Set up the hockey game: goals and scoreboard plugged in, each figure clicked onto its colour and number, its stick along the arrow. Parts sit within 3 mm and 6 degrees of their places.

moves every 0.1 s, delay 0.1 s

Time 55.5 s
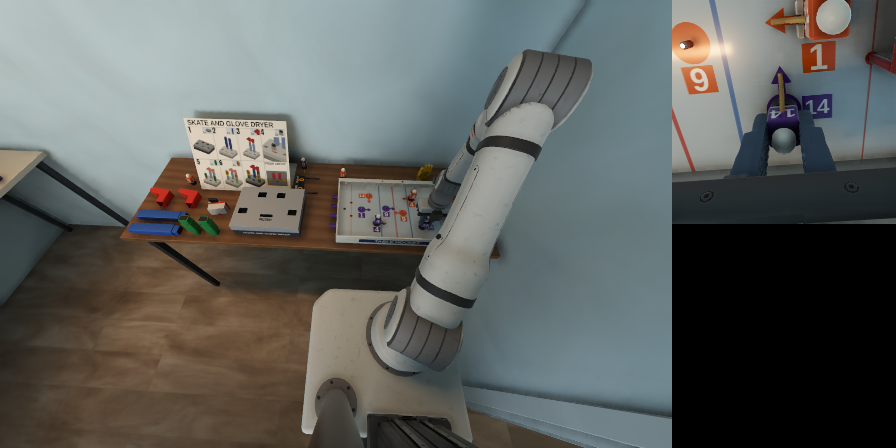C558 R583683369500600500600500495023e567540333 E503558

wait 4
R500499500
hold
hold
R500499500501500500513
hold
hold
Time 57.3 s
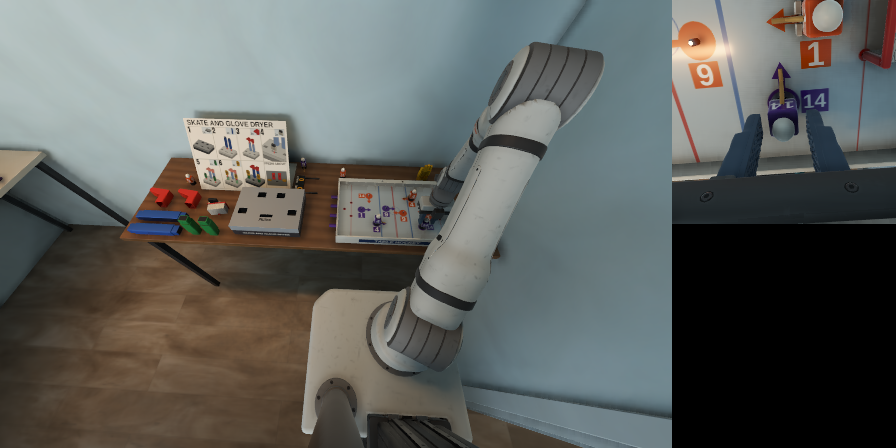C558 R583677369500600500600500495036e565535328 E503558

R523480491
R538488485
R550495481500499500500
R556499478
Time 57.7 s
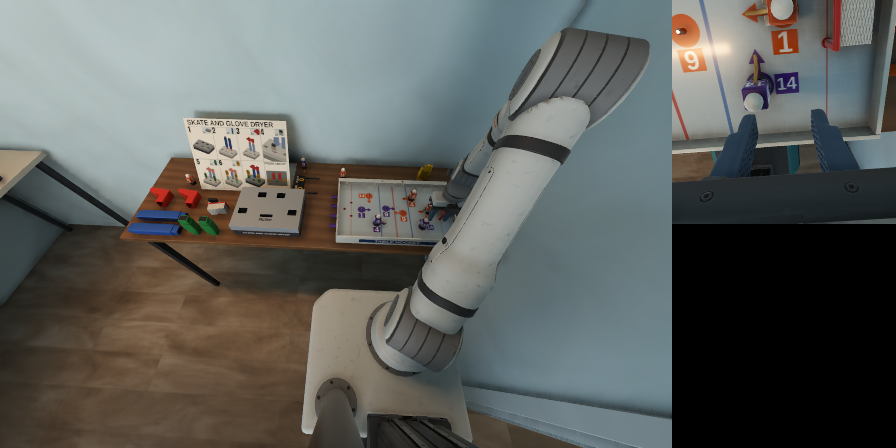C558 R595669364500600501600500495044e572532321 E503558

R559500477499499500500
R558500477499499500500
R556501478
R547504481500499499500
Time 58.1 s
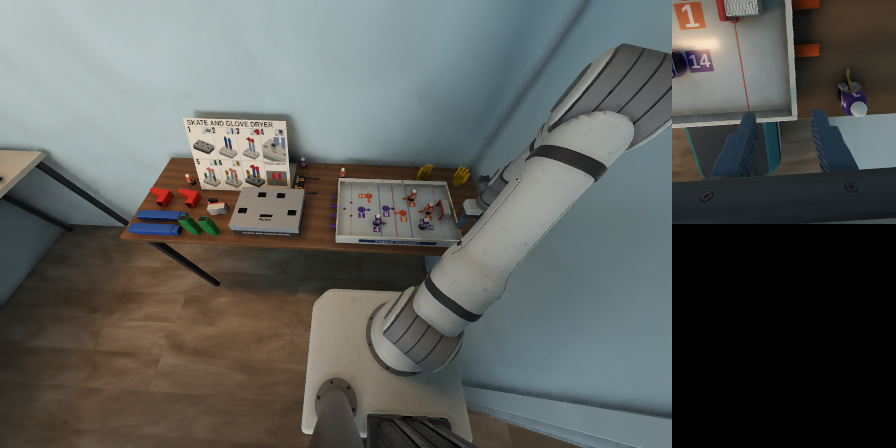C558 R619669355499600500600501497044e585535315 E503558

R535508486
R521511492
R510513497
R503511499
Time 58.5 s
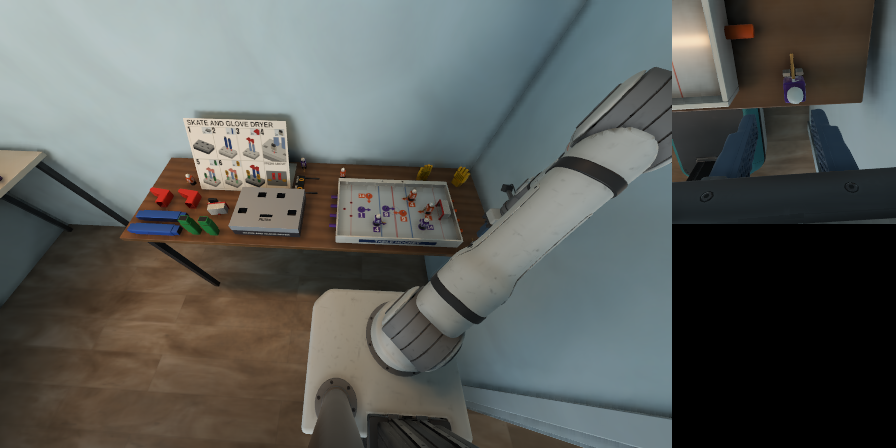C558 R632673350500600500600500497044e592540314 E503558

R500506500
hold
R499500500
hold
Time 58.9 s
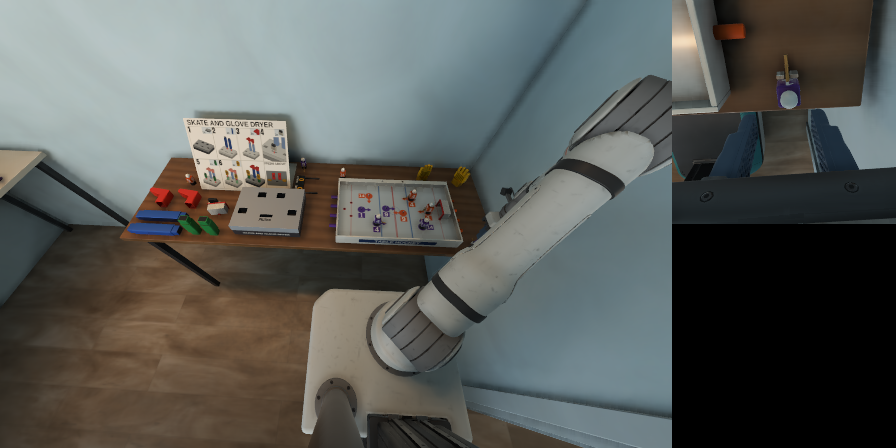C558 R632675350500600500600500497044e593540314 E503558

hold
R501506501
R502513502
R502523503
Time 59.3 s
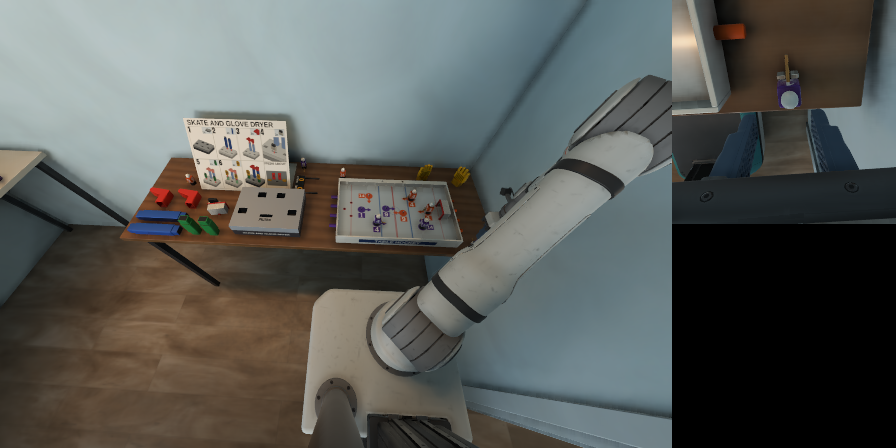C558 R633677350500600500600500497044e594542315 E503558

R502528503
R501527501
R501521500500500500490
R500515500
